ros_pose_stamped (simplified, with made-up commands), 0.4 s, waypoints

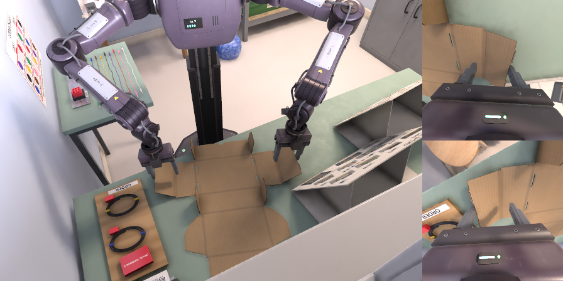R 513 -210 904, 14 11 -98, 2 99 12, 75. L 520 236 904, 13 -12 -98, 1 99 -12, 71. Base. Camera 1094 -67 1764, -63 4 -78, 13 99 -6
right_pose: {position: {x: 0.5131, y: -0.2095, z: 0.9042}, orientation: {x: 0.014, y: 0.996, z: 0.059, w: 0.072}}
right_gripper: {position: 0.0755}
left_pose: {position: {x: 0.5201, y: 0.2357, z: 0.9037}, orientation: {x: 0.001, y: 0.996, z: -0.059, w: 0.067}}
left_gripper: {position: 0.0714}
base: {forward: 0.0000, left: 0.0000, turn_left: 0.000}

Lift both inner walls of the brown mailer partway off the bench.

right_pose: {position: {x: 0.5144, y: -0.1593, z: 0.9718}, orientation: {x: 0.013, y: 0.996, z: 0.053, w: 0.069}}
right_gripper: {position: 0.0704}
left_pose: {position: {x: 0.5190, y: 0.1862, z: 0.9713}, orientation: {x: 0.003, y: 0.996, z: -0.052, w: 0.069}}
left_gripper: {position: 0.0703}
base: {forward: -0.0001, left: 0.0000, turn_left: 0.000}
